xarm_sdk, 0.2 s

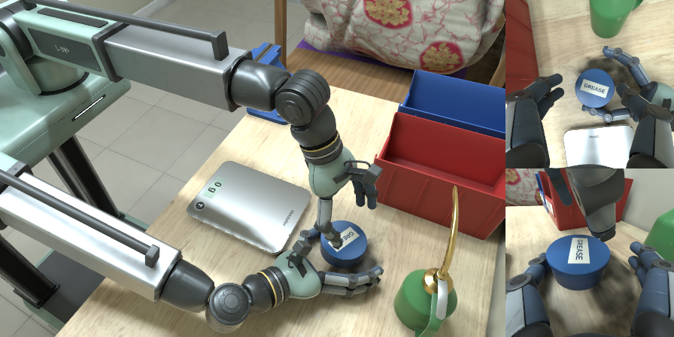R 815 111 22, 49 84 -21, 87 -48 12, 117, tips 0 -67 146, 12 66 147, -12 67 146. L 808 129 93, 42 -1 -91, -18 -98 -7, 79, tips 0 49 146, 12 -47 147, -12 -47 147. Camera 863 -247 624, -37 56 -74, 87 49 -6
right.set_servo_cartesian([814.9, 111.4, 21.8, 150.0, -76.2, 90.4])
right.set_gripper_position(788)
right.move_thumb(0.0, -67.4, 145.6)
right.move_index(11.5, 66.1, 146.6)
right.move_middle(-11.5, 67.0, 146.3)
left.set_servo_cartesian([807.9, 128.7, 92.9, -175.3, -24.2, -12.3])
left.set_gripper_position(531)
left.move_thumb(0.0, 48.6, 145.6)
left.move_index(11.5, -47.3, 146.8)
left.move_middle(-11.5, -47.1, 147.1)

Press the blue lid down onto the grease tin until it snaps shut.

right.set_servo_cartesian([809.3, 104.7, 29.2, 151.4, -76.0, 89.0])
right.set_gripper_position(789)
right.move_thumb(0.0, -67.3, 145.5)
right.move_index(11.5, 66.0, 146.6)
right.move_middle(-11.5, 66.8, 146.4)
left.set_servo_cartesian([813.3, 156.9, 125.4, -177.3, -25.1, -11.7])
left.set_gripper_position(540)
left.move_thumb(0.0, 49.1, 145.4)
left.move_index(11.5, -48.1, 146.8)
left.move_middle(-11.5, -47.9, 147.0)
